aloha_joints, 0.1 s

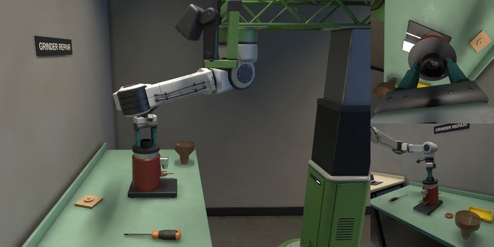R joints -25 78 97 108 -77 -87 -25, 679 -212 239, 0 0 -100, 86 51 0, 66. Torso joints 505. Base. Camera 541 1062 640, -3 -97 -24, -100 3 0
[-0.430, 1.368, 1.686, 1.887, -1.342, -1.527, -0.434, 0.70, 0.505, 0.000, 0.000, 0.000]

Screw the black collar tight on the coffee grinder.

[-0.438, 1.332, 1.660, 1.888, -1.317, -1.562, -0.884, 0.70, 0.506, 0.000, 0.000, 0.000]
